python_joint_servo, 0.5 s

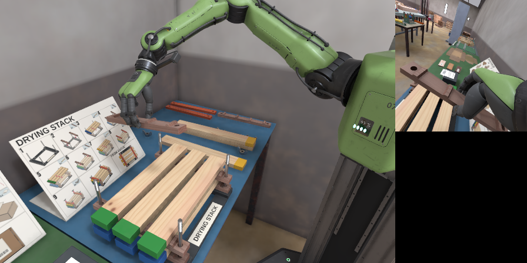R joints -32 129 84 38 122, 550 -378 299, -2 22 -98, 91 41 7, 26, tips 15 25 124, 24 66 126, 6 67 125, -10 43 56. Torso joints 685. Base. Camera 706 216 609, -43 -76 -50, -88 48 3
arm.servo_j([-0.554, 2.258, 1.475, 0.672, 2.126])
arm.gripper.move(0.026)
arm.move_thumb(0.015, 0.025, 0.124)
arm.move_index(0.024, 0.066, 0.126)
arm.move_middle(0.006, 0.067, 0.125)
arm.move_ring(-0.010, 0.043, 0.056)
torso.move(0.685)
base.move(0.000, 0.000, 0.000)

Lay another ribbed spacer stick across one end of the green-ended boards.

arm.servo_j([-0.552, 2.256, 1.477, 0.672, 2.125])
arm.gripper.move(0.012)
arm.move_thumb(0.018, 0.045, 0.118)
arm.move_index(0.023, 0.055, 0.123)
arm.move_middle(0.006, 0.058, 0.122)
base.move(0.000, 0.000, 0.235)
